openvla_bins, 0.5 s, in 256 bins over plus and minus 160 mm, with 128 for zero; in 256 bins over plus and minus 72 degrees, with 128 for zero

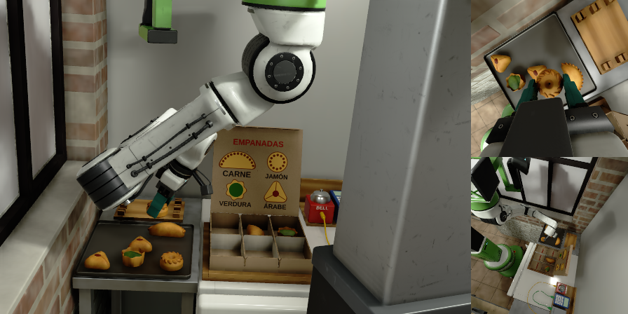R -199 129 1368, -49 77 41, 29 -30 91, 52. Base. Camera 696, 7 -94 -33

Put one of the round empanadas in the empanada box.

223 127 151 129 112 121 136 128 128 128
